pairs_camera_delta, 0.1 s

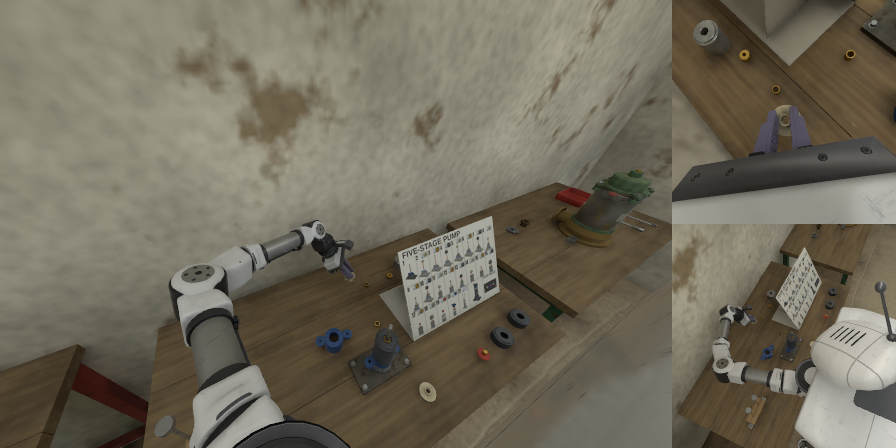R 51 178 823, 56 69 46, -11 61 -78, 17. Base. Camera 735, 0 -79 -61

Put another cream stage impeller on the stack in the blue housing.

position x=+12 y=-2 z=-54 rotation rx=-0.5 ry=+7.5 rz=+5.9 grip=-17 | base forward=+0 left=+0 turn_left=+0.0
